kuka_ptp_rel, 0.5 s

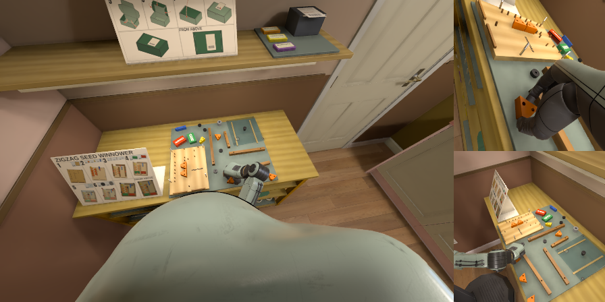R joints 47 -5 113 37 -98 -71, 405 -166 36, 0 0 -100, 84 54 0, 17, tips 19 30 149, 21 80 150, 8 52 89, -13 49 79. Torso joints 727. Base. Head -20 57. Camera 96 -24 855, 52 -19 -84, -34 -94 0

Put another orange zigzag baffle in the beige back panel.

PTP_REL {A1 -2.37, A2 1.94, A3 6.49, A4 0.96, A5 -6.48, A6 5.47}
GRIP(0.4)
SET_thumb({thumb_x 0.4, thumb_y 7.7, thumb_z -1.0})
SET_index({index_x 1.4, index_y -7.1, index_z -1.9})
SET_middle({middle_x 0.1, middle_y 0.2, middle_z -6.5})
SET_ring({ring_x 0.0, ring_y 0.1, ring_z -4.6})
